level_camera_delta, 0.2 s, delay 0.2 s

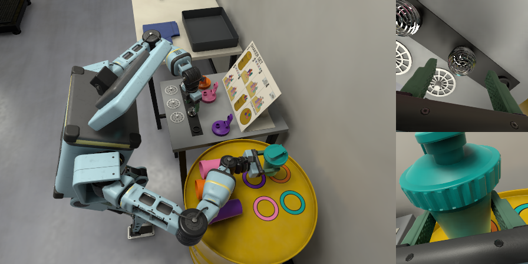R 331 941 544, 98 11 19, 19 6 -98, 74. L -25 999 918, 1 100 -1, 61 -1 -79, 72. Base. Camera 1078, 1 80 60, 100 -1 0

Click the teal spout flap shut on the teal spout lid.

R529525466498526517490 L500500500500500500500
